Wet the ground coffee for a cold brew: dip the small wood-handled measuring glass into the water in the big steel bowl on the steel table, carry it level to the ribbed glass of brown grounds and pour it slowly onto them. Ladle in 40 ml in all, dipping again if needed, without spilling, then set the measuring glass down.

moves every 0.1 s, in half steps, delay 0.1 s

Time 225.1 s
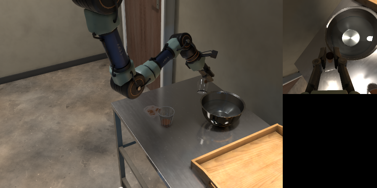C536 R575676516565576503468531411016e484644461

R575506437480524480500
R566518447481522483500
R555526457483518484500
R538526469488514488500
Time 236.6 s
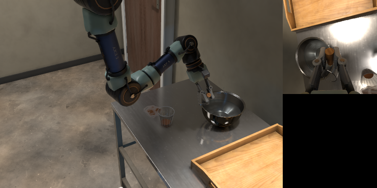C536 R564677483542586472413531462015e481646454

R567508541476474491500
R567514541476472491500
R561518539478474490500
R556520536480476491500
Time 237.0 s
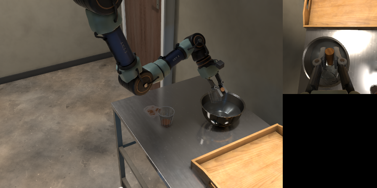C536 R581678493553577464425523439015e493641466

R541518530484480493500
R531512523490484493500
R513508510495492496500
R504504502
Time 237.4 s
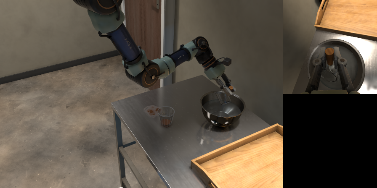C536 R590681499561570463434519427015e497638470

hold
hold
hold
hold
R500510500
